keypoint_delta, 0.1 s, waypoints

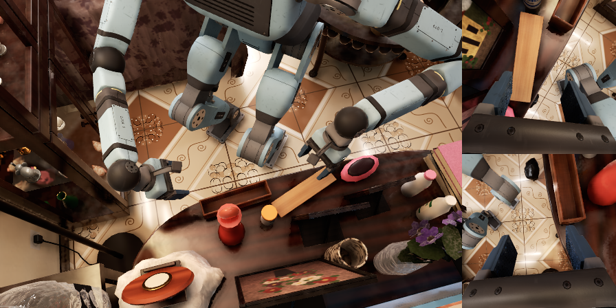R -171 887 320, 61 77 19, 30 0 -95, 72. L 206 881 366, -35 91 -23, -55 0 83, 72. Camera 1012, -3 91 41, 100 3 0

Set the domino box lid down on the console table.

done
